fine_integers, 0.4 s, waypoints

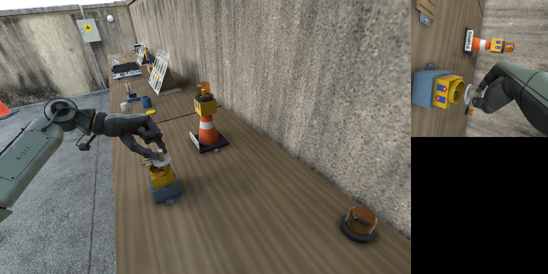R 497 242 164, 59 -57 -57, 70 71 1, 4, tips 20 38 148, 21 70 150, 8 54 76, -13 51 68. Base. Camera 559 -261 503, 14 84 -53, 97 -22 -9
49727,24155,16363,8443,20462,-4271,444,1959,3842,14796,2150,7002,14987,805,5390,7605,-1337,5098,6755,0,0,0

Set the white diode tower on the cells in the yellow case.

48388,24487,15136,8424,20385,-4412,0,2045,4938,14474,2328,5875,14627,802,5389,7590,-1335,5102,6748,-1,0,0
